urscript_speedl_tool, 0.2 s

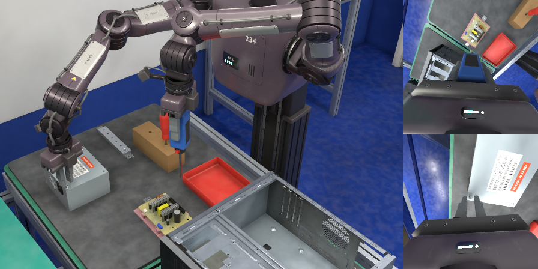R -371 1068 1171, -1 100 0, 60 0 80, 17. L -41 825 1096, 0 100 0, 37 0 93, 42. Base. Camera 1183, 1 61 79, 100 -2 0

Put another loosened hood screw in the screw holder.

speedl(in_tool([-0.002, -0.002, 0.046, -0.03, -0.04, 0.04]), a=5) # right
rq_move(216) # right
speedl(in_tool([0.000, 0.000, 0.000, 0.00, 0.00, 0.00]), a=5) # left
rq_move(181) # left
set_base([0.000, 0.000, 0.00])
